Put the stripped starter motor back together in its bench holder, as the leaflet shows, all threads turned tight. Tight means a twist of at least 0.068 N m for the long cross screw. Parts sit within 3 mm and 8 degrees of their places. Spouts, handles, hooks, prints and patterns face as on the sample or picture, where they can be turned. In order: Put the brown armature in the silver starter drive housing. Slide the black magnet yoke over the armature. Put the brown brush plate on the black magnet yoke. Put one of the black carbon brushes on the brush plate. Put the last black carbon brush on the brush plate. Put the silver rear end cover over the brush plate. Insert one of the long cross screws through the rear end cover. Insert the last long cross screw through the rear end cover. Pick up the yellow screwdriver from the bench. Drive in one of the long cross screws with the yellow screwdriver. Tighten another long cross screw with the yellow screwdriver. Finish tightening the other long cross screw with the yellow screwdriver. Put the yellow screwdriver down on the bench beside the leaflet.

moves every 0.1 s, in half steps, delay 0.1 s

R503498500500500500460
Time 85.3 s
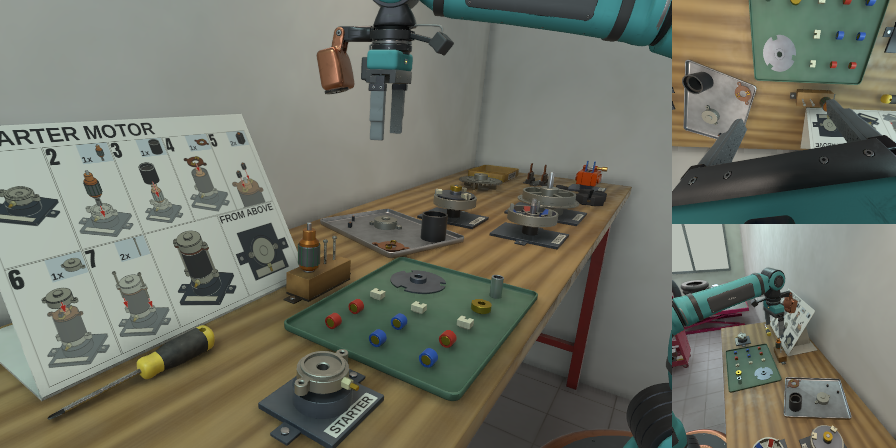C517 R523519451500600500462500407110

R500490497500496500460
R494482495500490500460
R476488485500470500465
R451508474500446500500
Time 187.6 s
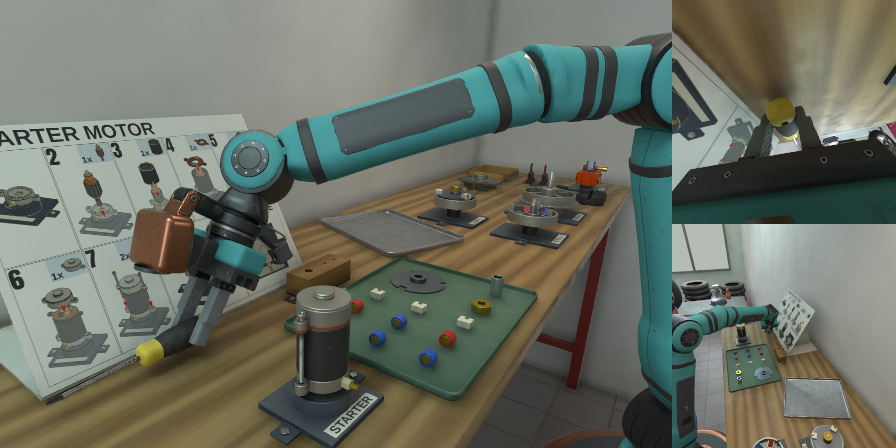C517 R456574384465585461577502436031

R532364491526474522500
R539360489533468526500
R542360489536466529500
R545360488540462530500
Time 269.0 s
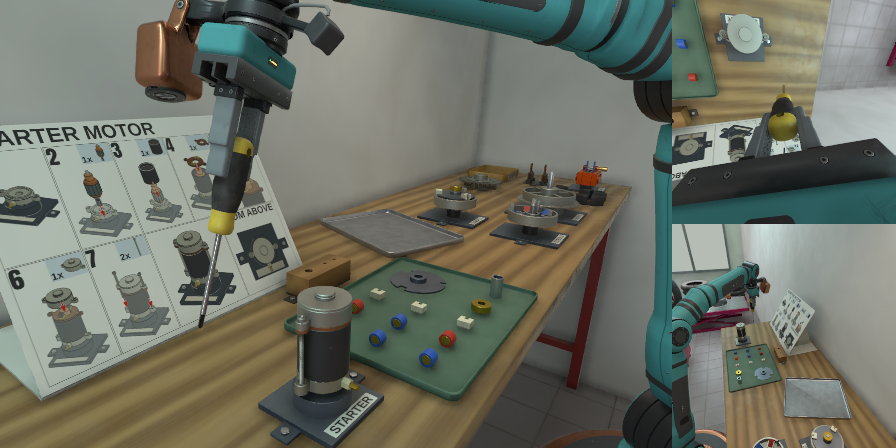C517 R471523370480595477473472408030

R400570503511390560500
R400572503515394561500
R404574504515400561500
R422576504513420552500
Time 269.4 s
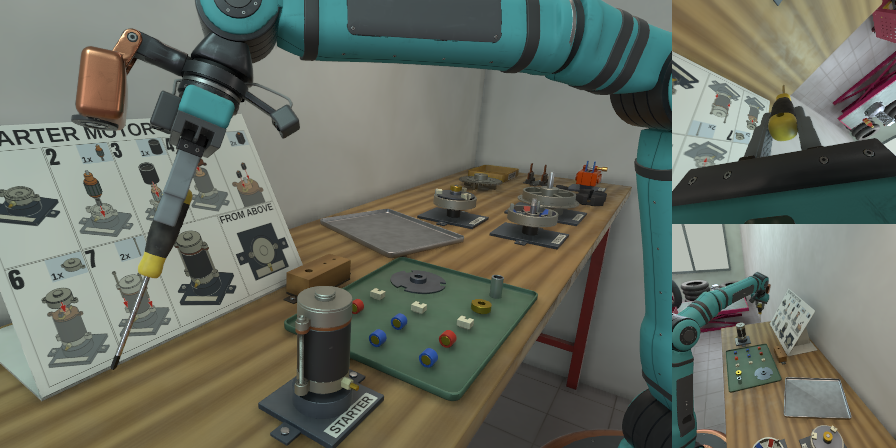C517 R455534370469588465541479411030

R446572504510444538500
R472556502506468524500
R490540502
R499520502
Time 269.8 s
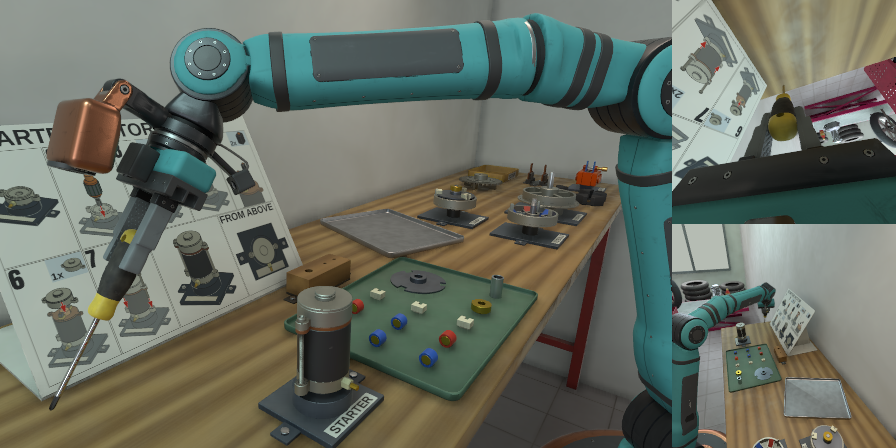C517 R444547370463582457574499433030

hold
hold
hold
R508504507503500497509
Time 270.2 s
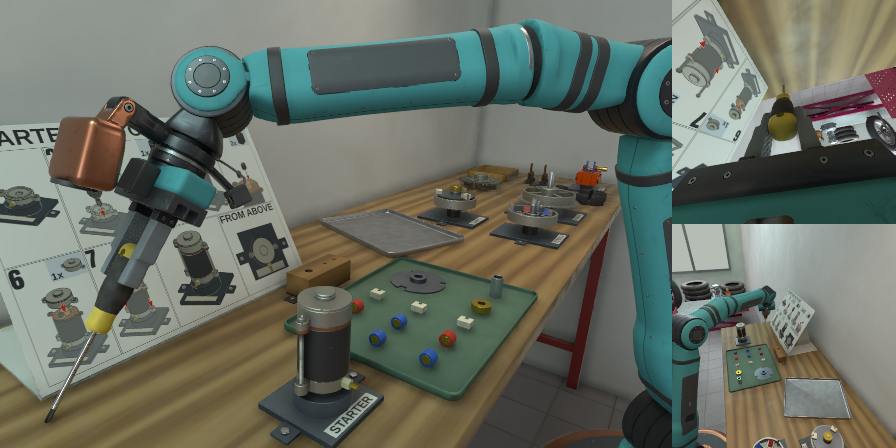C517 R443550370462582457576501434030

R514512515504500495500
R521522524508500491500
R528532532512500489500
R532544536515500486500
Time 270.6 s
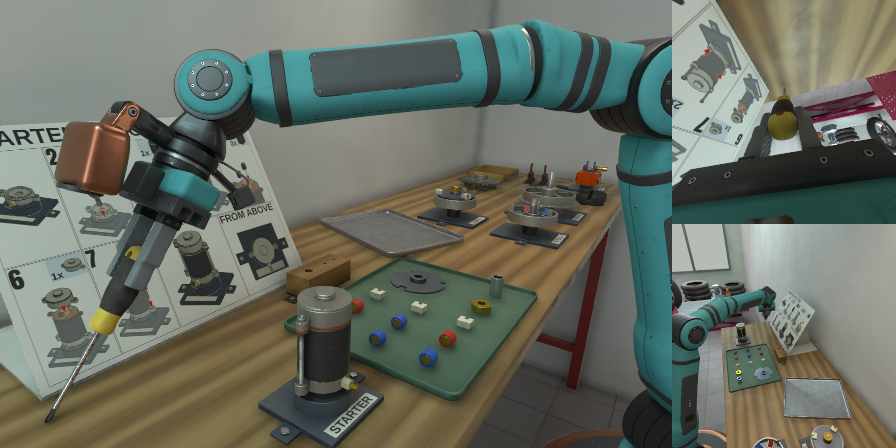C517 R445551372463583458575500434031

R535554539517500486500
R535562539519500485500
R534568535519500485500
R529572531519500485500
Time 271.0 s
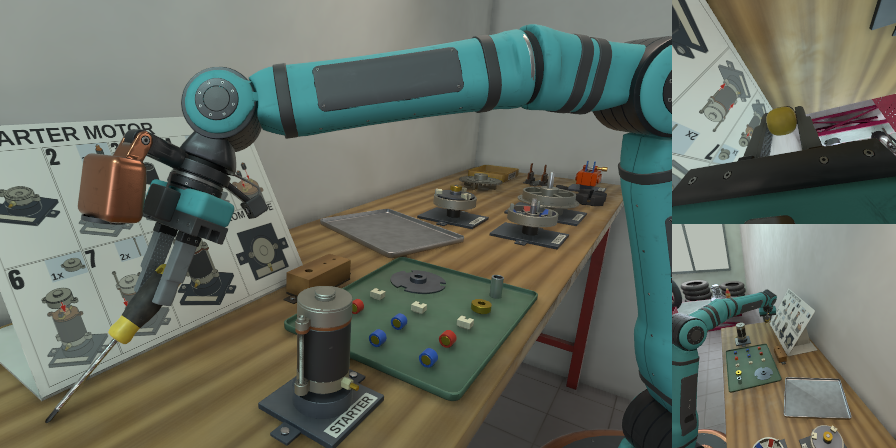C517 R450560378469589465576500434031

R524572527519500485500
R521568521519500485500
R515562516515500486500
R512550511512500489500
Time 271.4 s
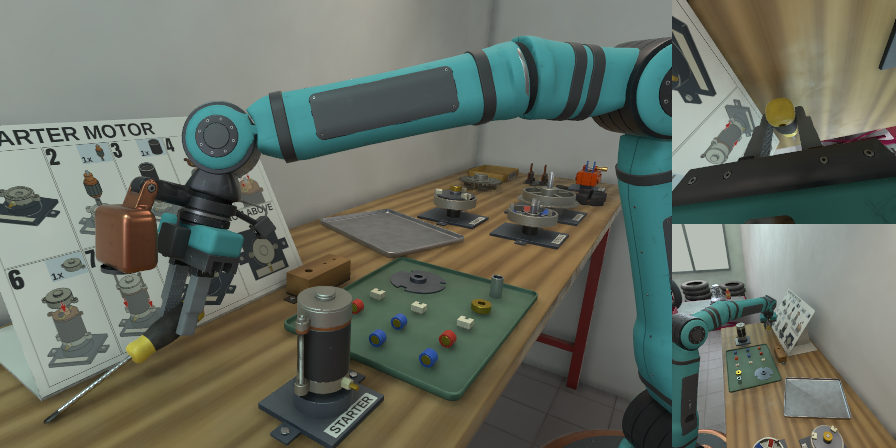C517 R454572382477594474576501435031

R508540507509500492500
R505522504507500495500
R503510503
hold
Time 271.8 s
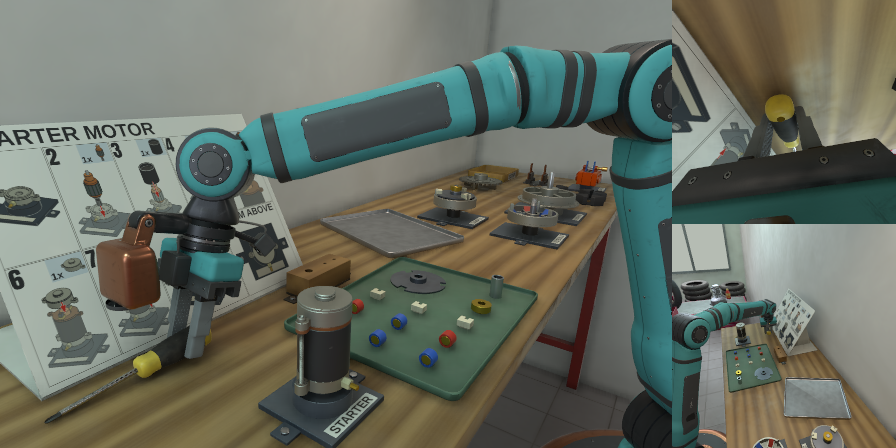C517 R455579383482596480576500435031

R503498503501500498500
hold
hold
R502498501501500498516
hold
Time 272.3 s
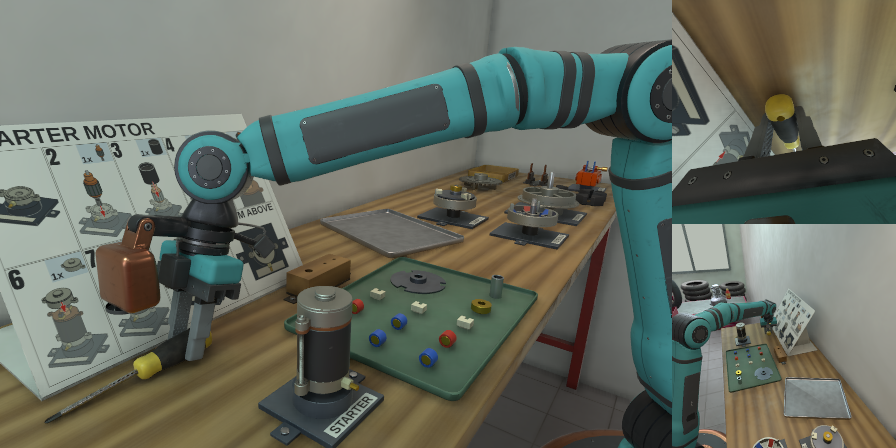C517 R455580383482596480576500435031

hold
hold
R504488501
R504476501
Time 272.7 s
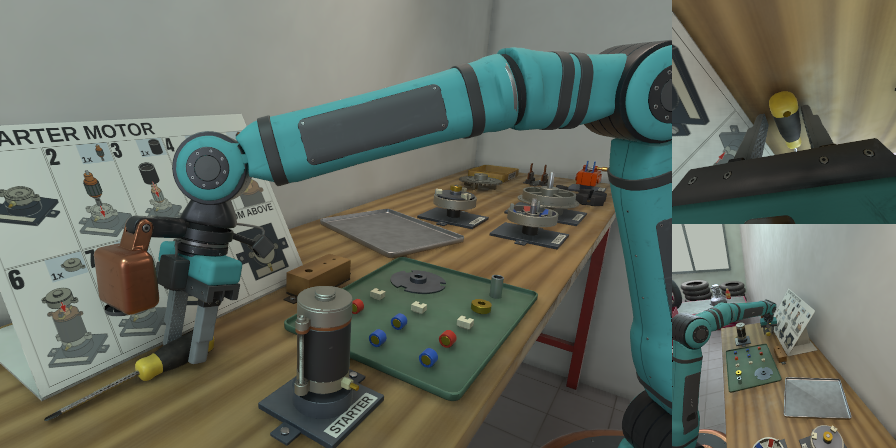C517 R455580383483597481576500435047

R504452501
R503428500501500498500
R503404503507500495540
R505388504513500488540
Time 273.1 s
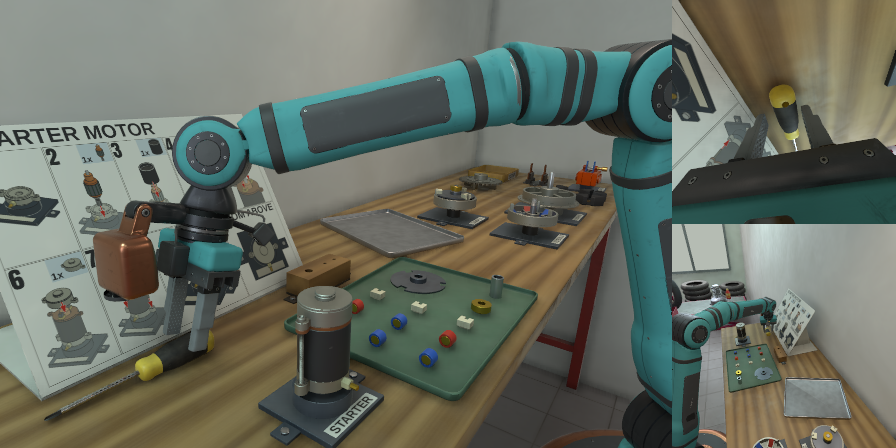C517 R455574384483597481576500435047

R508380507521500482540
R508380507525500477540
R508394507525500477500
R508418507520500483500
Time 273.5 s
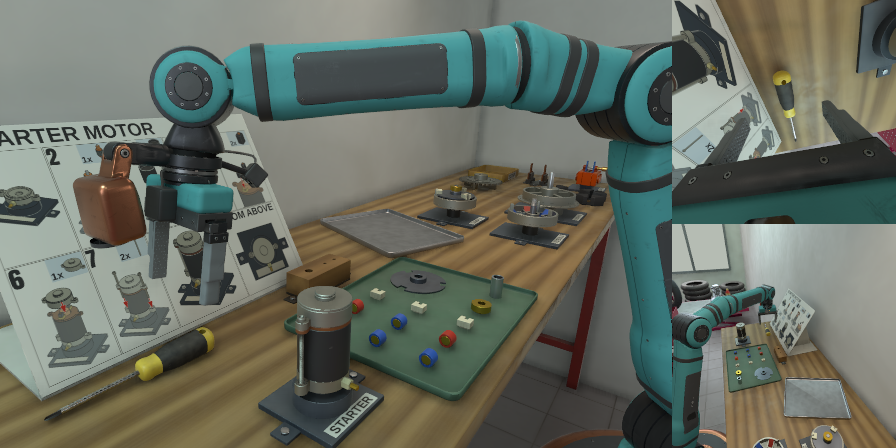C517 R455556384491599490576500435110

R506446505513500488500
hold
hold
hold
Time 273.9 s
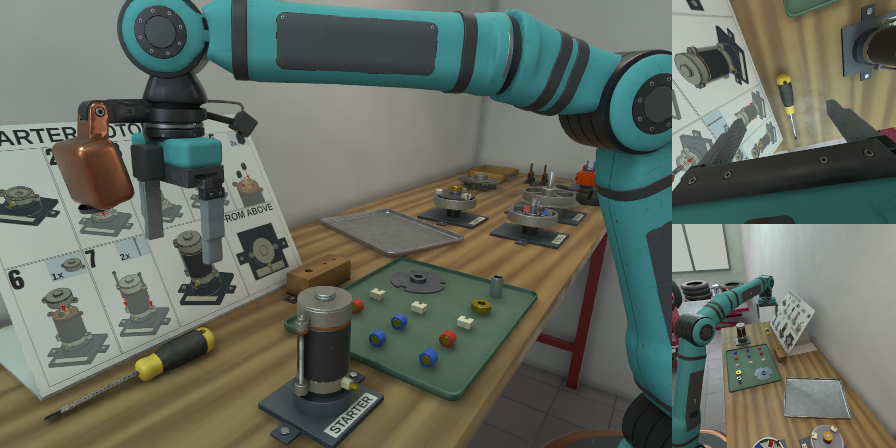C517 R456545385500600499576500435110

hold
hold
hold
hold
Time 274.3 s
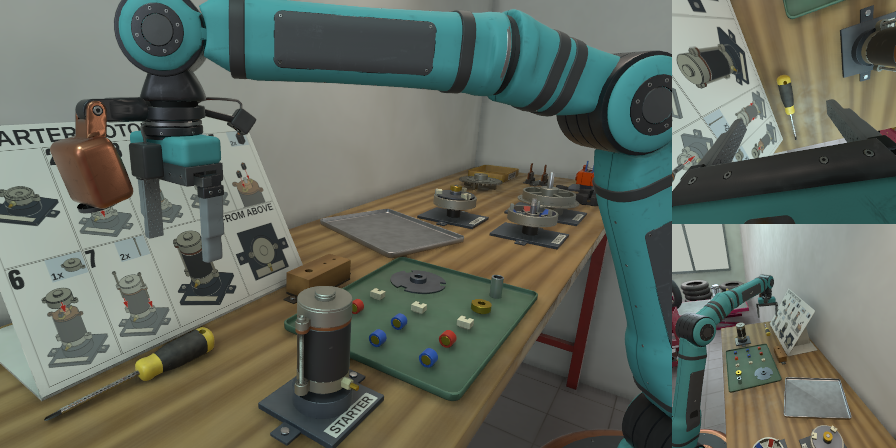C517 R456545385500600500576500435110

hold
hold
hold
hold
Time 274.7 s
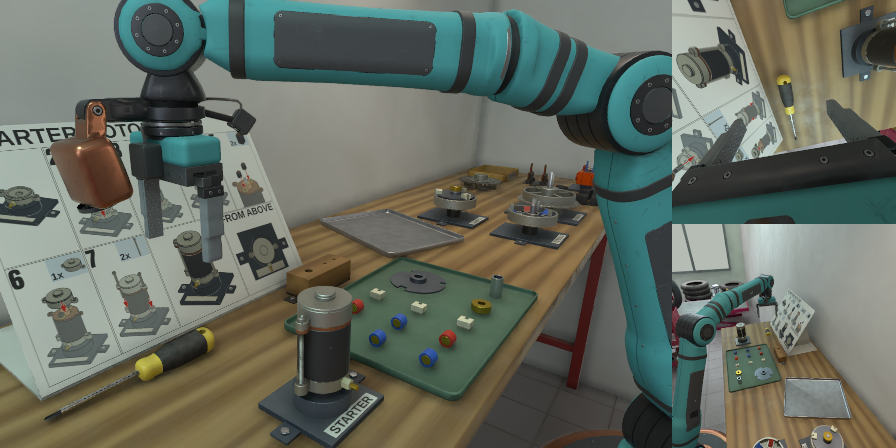C517 R456545385500600500576500435110

done
